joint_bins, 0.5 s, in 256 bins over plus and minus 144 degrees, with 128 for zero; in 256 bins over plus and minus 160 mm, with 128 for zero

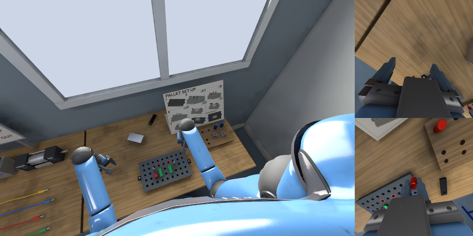R joints -8 1 101 0 -102 24, 438 -164 93, 0 -1 -100, -26 -96 1, 19. L joints 13 -4 112 0 -108 27, 396 290 124, 0 0 -100, 64 -77 0, 94. Torso joints 845. Base. Camera 100 -20 901, 55 -16 -82, -27 -96 0

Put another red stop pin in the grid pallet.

112 126 128 128 129 135 0 128 128 128 128 128 128 255 128 128 128 128
